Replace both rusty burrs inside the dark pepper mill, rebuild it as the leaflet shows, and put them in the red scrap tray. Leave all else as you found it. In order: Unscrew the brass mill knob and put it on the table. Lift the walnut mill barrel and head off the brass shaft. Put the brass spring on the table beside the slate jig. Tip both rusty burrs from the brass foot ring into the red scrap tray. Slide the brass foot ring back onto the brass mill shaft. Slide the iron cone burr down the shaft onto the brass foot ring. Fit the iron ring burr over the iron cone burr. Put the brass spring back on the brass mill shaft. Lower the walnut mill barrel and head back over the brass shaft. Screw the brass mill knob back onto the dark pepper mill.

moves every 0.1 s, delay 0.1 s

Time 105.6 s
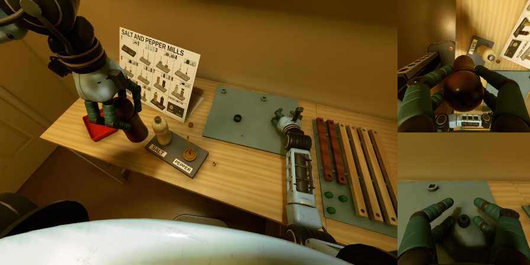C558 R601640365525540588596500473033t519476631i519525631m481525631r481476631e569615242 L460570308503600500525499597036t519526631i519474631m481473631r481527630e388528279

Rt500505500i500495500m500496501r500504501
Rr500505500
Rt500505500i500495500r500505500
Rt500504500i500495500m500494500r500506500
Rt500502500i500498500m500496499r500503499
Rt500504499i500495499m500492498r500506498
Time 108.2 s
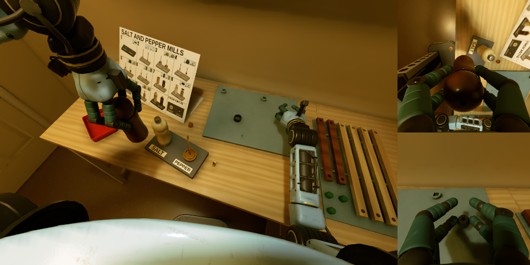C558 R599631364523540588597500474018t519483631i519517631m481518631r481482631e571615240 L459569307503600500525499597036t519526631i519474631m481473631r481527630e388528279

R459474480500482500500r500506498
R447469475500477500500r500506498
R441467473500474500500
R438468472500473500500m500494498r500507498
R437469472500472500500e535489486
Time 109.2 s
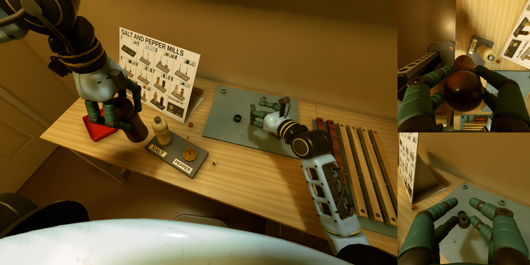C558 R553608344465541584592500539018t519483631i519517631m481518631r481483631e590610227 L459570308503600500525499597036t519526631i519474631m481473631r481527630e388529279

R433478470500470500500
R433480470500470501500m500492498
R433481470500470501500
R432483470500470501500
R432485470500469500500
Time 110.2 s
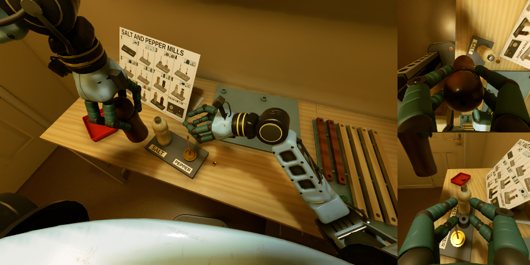C558 R494594318413541528531500595018t519483631i519517631m481518631r481483631e586607253 L460570307503600500525499597036t519526631i519474631m481474630r481527630e388528279

R493498495500496500500
Rr500508498
hold
hold
hold
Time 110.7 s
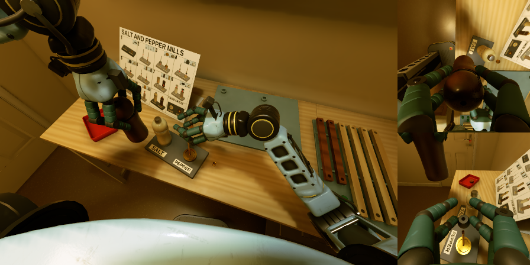C558 R491593316412541523525500597018t519483631i519517631m481517631r481482632e585607254 L460570307503600500525499597036t519526631i519474631m481474630r481527630e388528279

R503502498
R505505497r500509497
R507508496
R507508496m500491497
R505509497
R503509498
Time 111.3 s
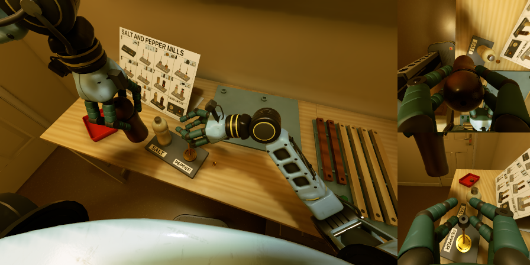C558 R492596316412541523525500597018t519483631i519517631m481517631r481482632e587607252 L460570307503600500525499597036t519526631i519474631m481474630r481527630e388528279

R501510499r500509497
R500511499r500509496
R500513498
R501515498
R501524499
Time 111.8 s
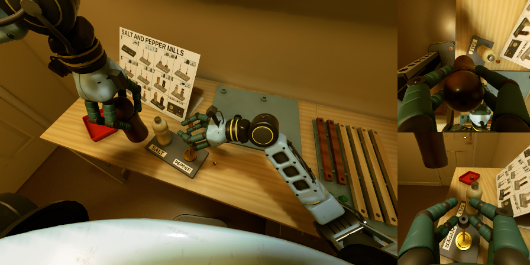C558 R493601315412541523525500597018t519483631i519517631m481517631r481483631e588608249 L460570307503600500525499597036t519526631i519474631m481474630r481527630e388528279

R501535499
R501546499r500509497
R501551499
R501549498
R501542498
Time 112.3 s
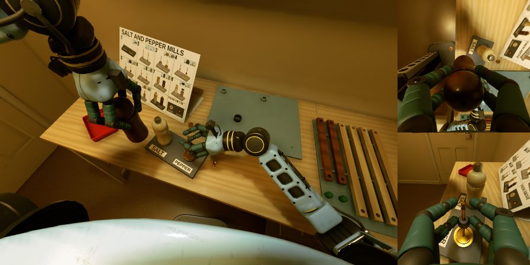C558 R493619316412541523525500597018t519483631i519517631m481517631r481483631e587610243 L460570308503600500525499597036t519526631i519474631m481474630r481527630e388528279

R502531498m500490496r500510497
R501522499t500495500i500506500m500496497r500504498
R501516499t500493500i500507500m500499497r500501498
R501513499m500500498r500500498
Rm500501499r500499499
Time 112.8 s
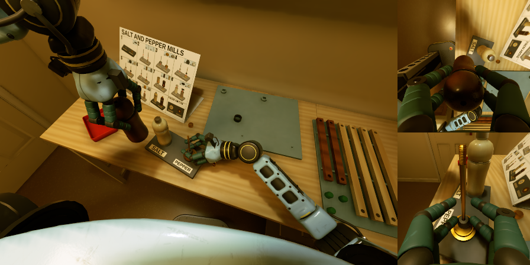C558 R493630316412541523525500597026t519479632i519521631m481518630r481482631e586611241 L460570308503600500525499597036t519526631i519474631m481474630r481527630e388529279

R501503499m500501499r500499499
Rm500504501r500497501
Rm500505502r500495502
hold
Rm500503501r500497501
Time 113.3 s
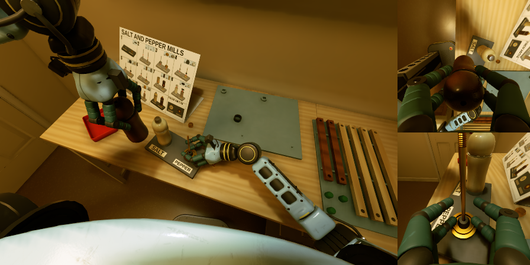C558 R493632316412541523525500597032t519476632i519524631m481521630r481479630e586611240 L460570308503600500525499597036t519526631i519474631m481474630r481527630e388529279

hold
hold
R507495497
R516488495t500495500i500505500m500506500r500494500
R532479494500502500500t500494500i500507500m500507500r500493500
R545473496500506500500
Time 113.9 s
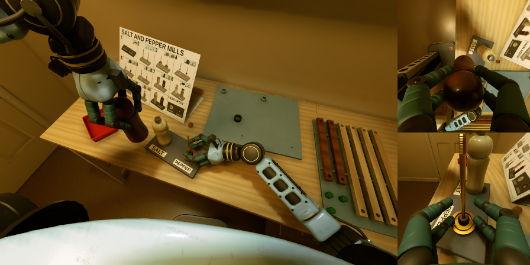C558 R498629315412541524526500596039t519472632i519527631m481528631r481473631e590609238 L460570308503600500525499597036t519526631i519474631m481474630r481527630e388529279

R551479508500515500500
R549490523500525501500
R546501535500532501500
R543506541501535500500
R542507542501536500500e472515480
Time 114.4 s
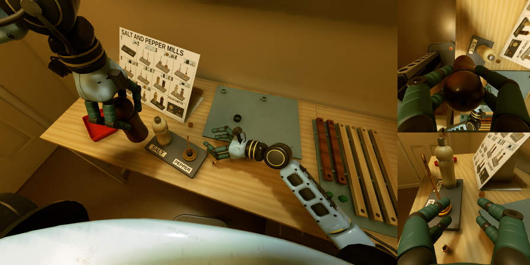C558 R519625326426541553558500582045t519470632i519531631m481531631r481470631e596607229 L459570308503600500525499597036t519526631i519474631m481474630r481527630e388529279

R542507543501537500500
R543508543500537500500
R543508543500538500500
R542509542500537500500
R540509540500536499500
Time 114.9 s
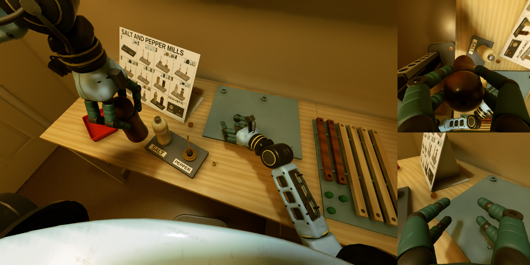C558 R536627344458540581589500545045t519470632i519531631m481531631r481469631e581613225 L460569308503600500525499597036t519526631i519474631m481474630r481527630e388528279

R533507532500530499500
R524505523500523499500
R513503512500514500500
R506502505
hold
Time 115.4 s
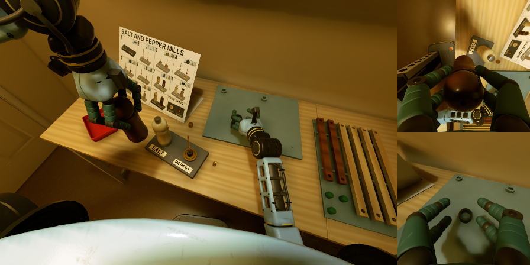C558 R548630356489540591599500512045t519470632i519531631m481531631r481469631e557616229 L460569308503600500525499597036t519526631i519474631m481474630r481527630e389528279

hold
hold
hold
hold
R500505505
R500511510
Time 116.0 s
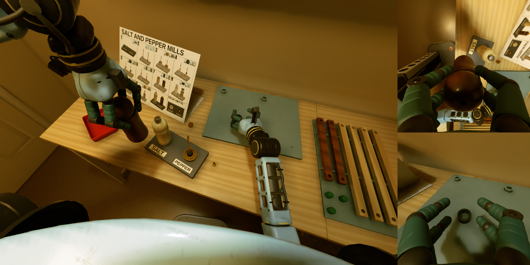C558 R548631357490540591599500511045t519470632i519531631m481531631r481469631e555616230 L460569308503600500525499597036t519526631i519474631m481474630r481527630e388528279

R500516515
R499518516
R499516514
R500514510
hold
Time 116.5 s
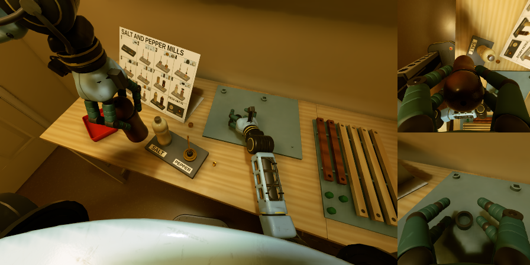C558 R547638363490540591599500511045t519470632i519531631m481531631r481469631e555615236 L460569307503600500525499597036t519526631i519474631m481474630r481527630e388528279

R501504501
hold
Rt500506500i500495500m500495500r500505500
hold
Rt500506500i500495500r500505500
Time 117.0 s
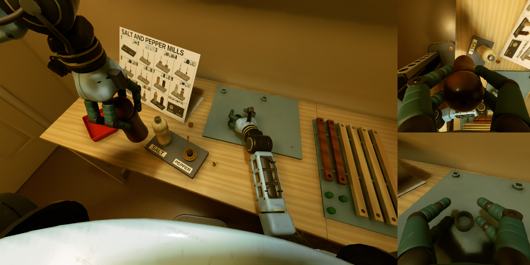C558 R547639364490540591599500511040t519472632i519529631m481529631r481471631e555615237 L460569308503600500525499597036t519526631i519474631m481474630r481527630e388528279

Rt500504500i500494500m500495500r500505500
Rt500502500i500498500m500498500r500502500
Rt500505499i500494499m500494499r500506499
Rt500501500i500498500m500497500r500503500
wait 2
Rt500499500m500497500
R500498499r500503500
R500491499m500496500r500504499
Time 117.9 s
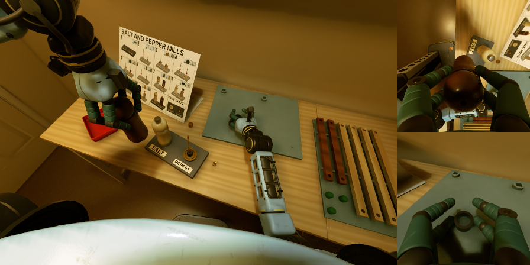C558 R547639364490541591599500511028t519478631i519522631m481524631r481476632e555615237 L460569308503600500525499597036t519526631i519474631m481474630r481527630e388528279

R500482499
R501477499m500496499
R501476499r500504499
R501483499m500495499
Rm500495499r500505499
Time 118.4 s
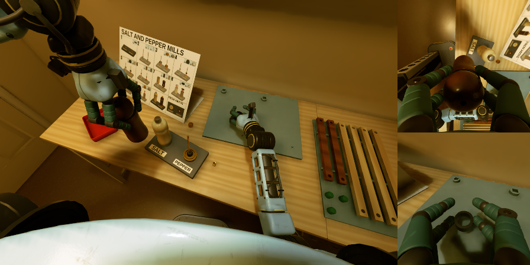C558 R547631364490541591599500511028t519478631i519522631m481524632r481477632e554615237 L460569307503600500525499597036t519526631i519474631m481474630r481527630e388528279

R501497499
hold
Rm500494498r500506498
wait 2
Rm500494498r500506498
hold
R502499499
Rm500493499r500507499
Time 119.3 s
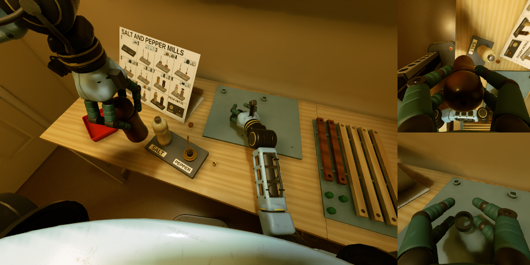C558 R547630364490540591599500511028t519478631i519522631m481523631r481477631e554615237 L460569307503600500525499597036t519526631i519474631m481474630r481527630e388528279

R501499499
hold
Rm500493498r500508498
Rm500492498
R498497497500498500500
R492492494500495500500
R482484489500490500500r500509498
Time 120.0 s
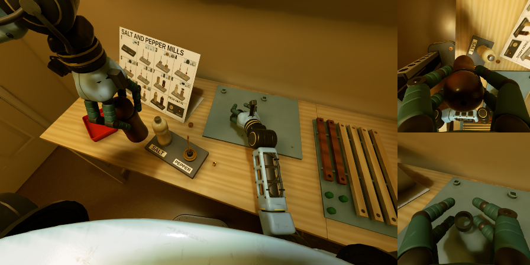C558 R547630363489541591599500512028t519478631i519522631m481523631r481477631e555615237 L460569307503600500525499597036t519526631i519474631m481474630r481527630e388528279

R469474483500484500500
R459466476500477500500e530501498
R451461471500473500500e534499502
R448460466500470500500m500491497r500509497
R448460463500469500500
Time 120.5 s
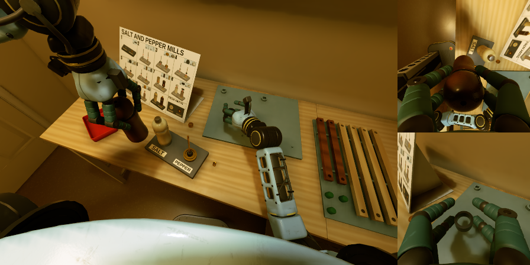C558 R533619356468541585594500535028t519478631i519522631m481523631r481477631e563616236 L460569307503600500525499597036t519526631i519474631m481474630r481527630e388528279

R449461460500468501500
R449462458500467501500r500510497
R451464455500466501500
R452466453500466500500
R454469451500467500500
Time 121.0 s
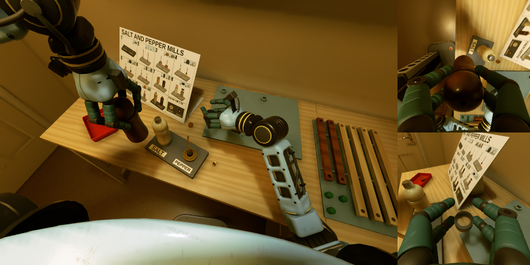C558 R508601337430541559564500577028t519478631i519522631m481523631r481477631e574614243 L460570308503600500525499597036t519526631i519474631m481474630r481527630e388529279

R457471451500468500500m500490498
R465476456500472501500
R475483466500479501500
R485489478500486501500m500490497r500511497
R493495488
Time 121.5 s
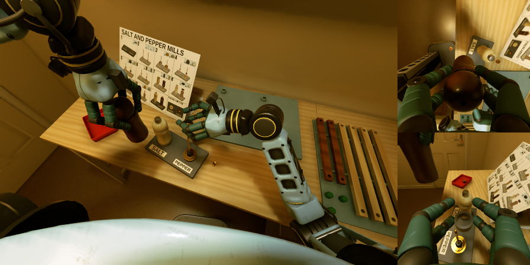C558 R492591319414541529532499595028t519478631i519522631m481523631r481477631e575612250 L460570307503600500525499597036t519526631i519474631m481474630r481527630e388528279

Rm500489497
hold
hold
R504505498
R507513497
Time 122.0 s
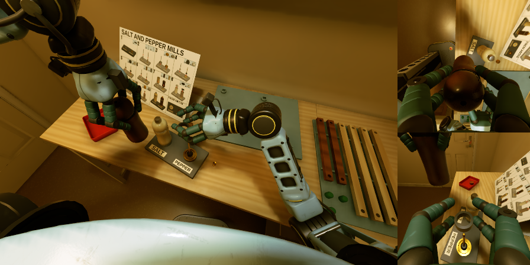C558 R490590316412541524526499597028t519478631i519522631m481523631r481477631e574612251 L460570307503600500525499597036t519526631i519474631m481474630r481527630e388528279

R509527496r500512497
R509540497m500489497
R506549497
R504554498
R502555498m500488497
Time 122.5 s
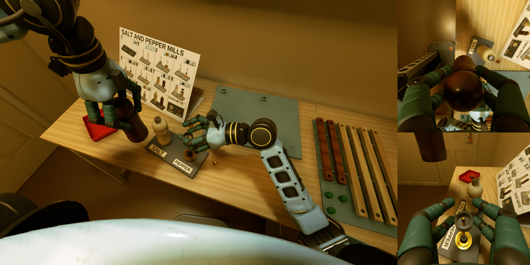C558 R493605316412540523525500597028t519478631i519522631m481523631r481477631e577613243 L459570308503600500525499597036t519526631i519474631m481474630r481527630e388529279

R502554499
R501546499
R501538499e495502491
R501527499m500488496r500513497
R501520498t500494500i500506500m500493497r500507498
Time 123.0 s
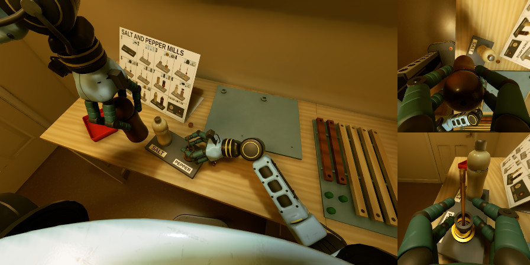C558 R493626316411540523525500597028t519478631i519522631m481523631r481477631e578614236 L460570308503600500525499597036t519526631i519474631m481474630r481527630e388528279

R501514499t500492500i500508500m500497498r500503498
R501512499m500499498r500502498
R501507499m500499498r500501498
Rm500500499r500500499
Rm500502500r500499499
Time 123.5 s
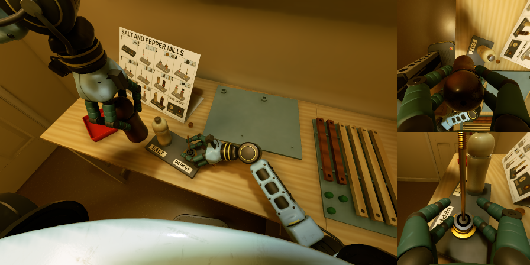C558 R493632316412540523525500597043t519470631i519530631m481524630r481476630e577614235 L460570308503600500525499597036t519526631i519474631m481474630r481527630e388529279

Rm500503500r500498500
Rm500503501r500498500
Rm500504501r500496501
Rm500504501r500496501
hold
hold
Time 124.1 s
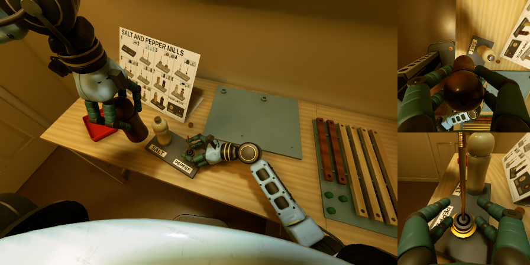C558 R493632316412541524526500597044t519470631i519530631m481528631r481472631e577614234 L460570308503600500525499597036t519526631i519474631m481474630r481527630e388529279

R508494497
R518487494t500506500i500495500m500496501r500505501
R536480488500502500500
R551479482500506500500t500506500i500494500m500495500r500505500
R559495475500513500500t500502499i500497499
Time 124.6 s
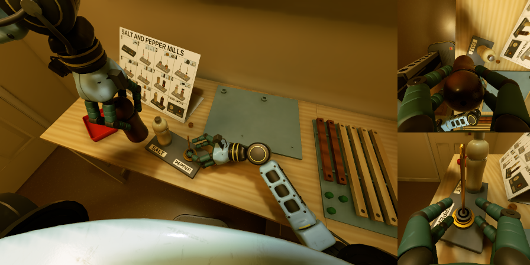C558 R501628313412541525527499596035t519475631i519526631m481527631r481474632e581613232 L460570308503600500525499597036t519526631i519474631m481474630r481527630e389529279

R558514472500519500500t500506499i500492498m500492498r500508498e522481432
R547523474500519500500t500501500i500499500m500498500r500501500e511482438
R533521481500516500500
R518513490i500502501
R508506496
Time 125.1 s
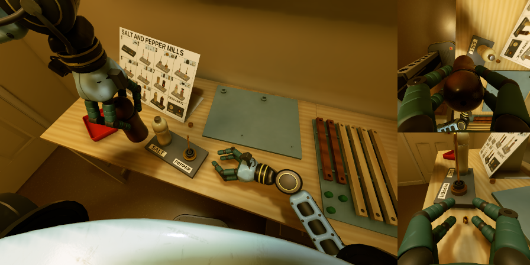C558 R522633305421541546550500587029t519478631i519523631m481523631r481477631e590605207 L460569308503600500525499597036t519526631i519474631m481474630r481527630e388528280

Rt500499500
hold
hold
R495505501
R491511505
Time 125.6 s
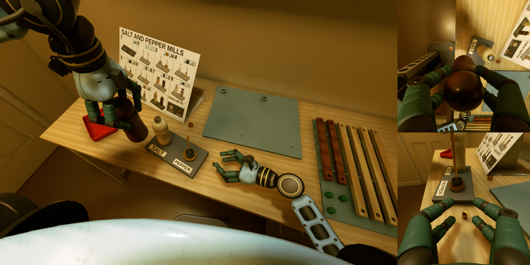C558 R523634304421541546551500586030t519477631i519523631m481523631r481477631e590605206 L460569308503600500525499597036t519526631i519474631m481474630r481527630e388528280

R488517508
R488519508
R489517507
R491514504
R495508502
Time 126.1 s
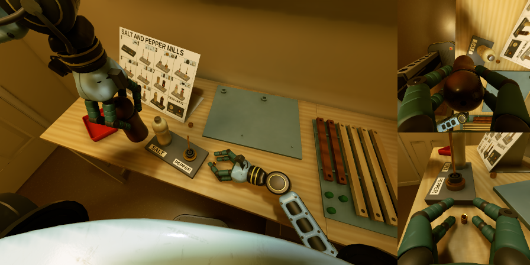C558 R518641308421541546551500586030t519477631i519523631m481523631r481477631e585609210 L460569308503600500525499597036t519526631i519474631m481474630r481527630e388528279

R498504500
hold
Rt500506500i500494500m500494500r500506500
Rt500504499i500497499m500498499r500502499
Rt500504499i500494499m500494499r500506499
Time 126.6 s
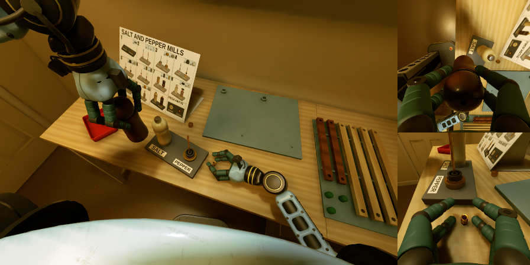C558 R517642308421541546551500586023t519481631i519520631m481520631r481480631e585609211 L460569308503600500525499597036t519526631i519474631m481474630r481527630e388528279

Rt500505500i500495500m500495500r500505500
Rt500504500m500496500
Rt500503501i500496501m500496501r500504501
Rt500504500i500495500m500496500r500505500
Rt500502500i500498500m500498500r500502500
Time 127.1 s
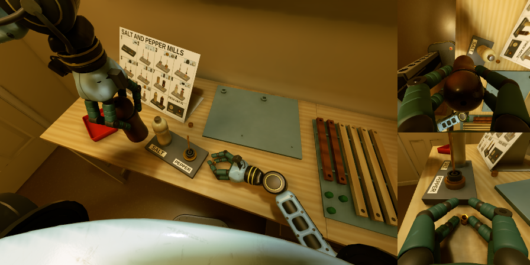C558 R517642308421541546551500586013t519485631i519515631m481515631r481485631e585609211 L460569308503600500525499597036t519526631i519474631m481474630r481527630e388528279

Rt500504499i500494498m500495498r500506498
hold
Rm500495498
hold
hold
hold
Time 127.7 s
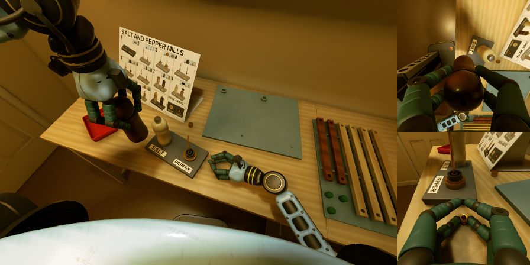C558 R517642308421541546551500586003t519489630i519508629m481513630r481487631e585609211 L460569308503600500525499597036t519526631i519474631m481474630r481527630e388528279

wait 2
R500498499
R500491499
R500483499
R501477499
R501477499
R500483499
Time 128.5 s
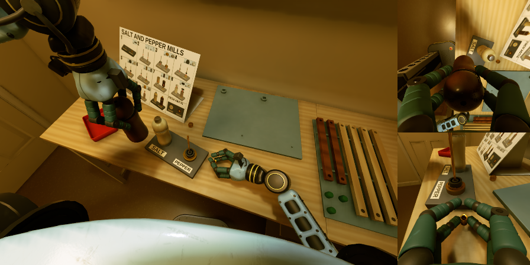C558 R517636308422541546551500586003t519489630i519508629m481513630r481487631e586609210 L460569308503600500525499597036t519526631i519474631m481474630r481527630e388528279

R500491499
hold
hold
hold
R499493500
R496485500500499500500
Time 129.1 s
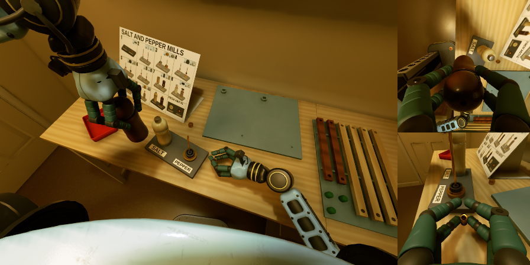C558 R517633308421541546551500586003t519489630i519508629m481513630r481487631e586609210 L460569308503600500525499597036t519526631i519474631m481474630r481527630e388528279

R491470502500497500500
R486456504500496500500
R482444506500494500500
R478439507500493500500
R474437508500491500500e487510550
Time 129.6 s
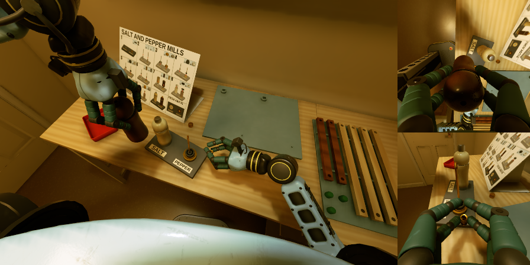C558 R510614310419541541545500589003t519490630i519508629m481513630r481487631e585611220 L460569308503600500525499597036t519526631i519474631m481474630r481527630e388528280

R470439509501490501500
R465448511501488501500
R462459512500487501500
R466475510500489500500
R474488507500492500500
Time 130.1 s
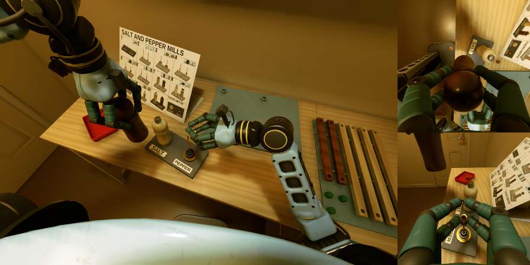C558 R495594315413541527530500596003t519490630i519508629m481513630r481487631e577613245 L460570308503600500525499597036t519526631i519474631m481474630r481527630e388528279

R486497503500495500500
hold
hold
hold
hold
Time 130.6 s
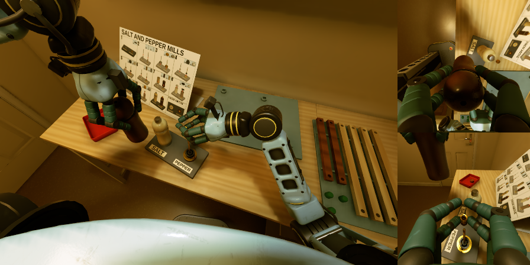C558 R492593316412541523525500597003t519490630i519508629m481513630r481487631e575612249 L460570307503600500525499597036t519526631i519474631m481474630r481527630e388528279

hold
hold
R503505498
R506510498
R506512498
R503511498
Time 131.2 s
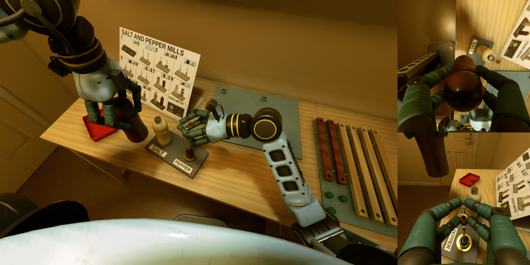C558 R493596316412541523525500597003t519490630i519508629m481513630r481487631e576612247 L460570307503600500525499597036t519526631i519474631m481474630r481527630e388529279

R501512499
R501514499
R501519499
R501526499
R501538498
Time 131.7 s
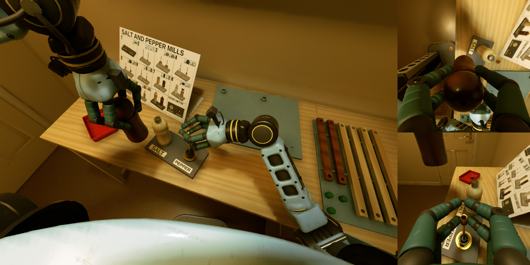C558 R493602316412541523525500597003t519490630i519508629m481513630r481487631e577613244 L460570308503600500525499597036t519526631i519474631m481474630r481527630e388529279

R501548498
R501551498
R502547499m500496499
R502536499
R501526499
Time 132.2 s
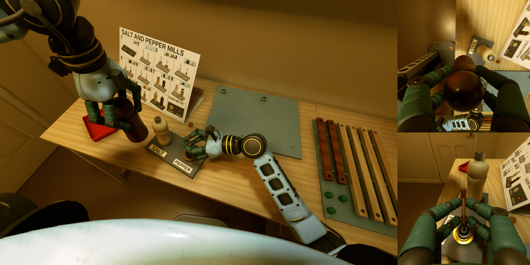C558 R493623316412541523525500597003t519490630i519508629m481513631r481487631e577614237 L460570308503600500525499597036t519526631i519474631m481474630r481527630e388528279

R501518499t500498500i500503500m500499499r500502499
R501513499t500493501i500508501m500504500r500496500
R501508499t500490501i500512501m500508500r500492500
Rm500508501r500492501
Ri500506501m500505500r500494500
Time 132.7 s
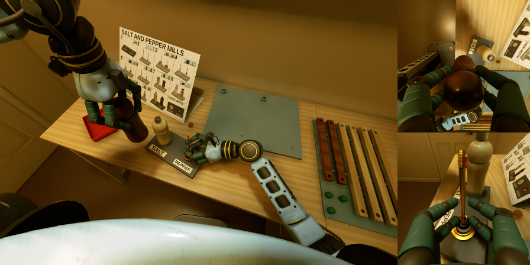C558 R493629316412541523525500597018t519482631i519517630m481518631r481483631e577614235 L460570308503600500525499597036t519526631i519474631m481474630r481527630e388528279

Rm500502500
Rr500499500
Ri500501500
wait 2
R507497497
R516495494t500494500i500506500m500506500r500494500 L502499499
R530493491501500501500t500482500i500518500m500518500r500483500e516497485 L507500500
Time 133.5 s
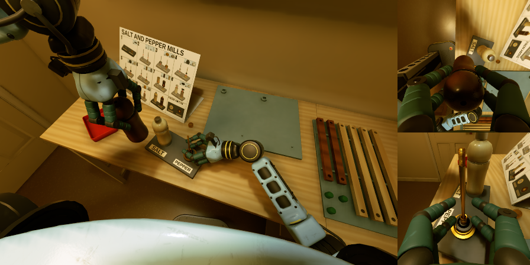C558 R495628315412541523525500597028t519478631i519522631m481522631r481478631e579614234 L460570308503600500525499597036t519526631i519474631m481474630r481527630e389528279

R538494488501500502500t500481500i500519500m500519500r500481500 L516502501500500501500
R535501489501500503500 L530505504t500490497i500516495m500519494r500479493
R526508492501500503500 L543508506500500502500
R515509496 L552510509500500502500
R507505498500500502500 L557512510501500502500
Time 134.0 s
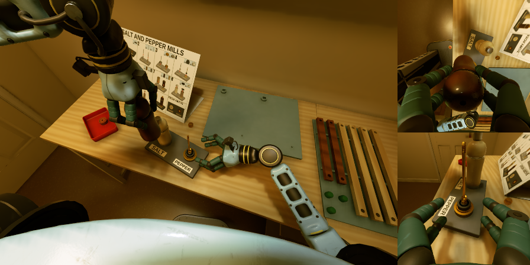C558 R507629312411538524526499597064t519460631i519540631m481540631r481460631e585612228 L470572310501600500525500597035t519526631i519474631m481473630r481527630e395525287

L558515510501500502500i500517495m500520494r500478493e554485534
L554520508e553490529
L539533506
L522546504501500500500
L509554503
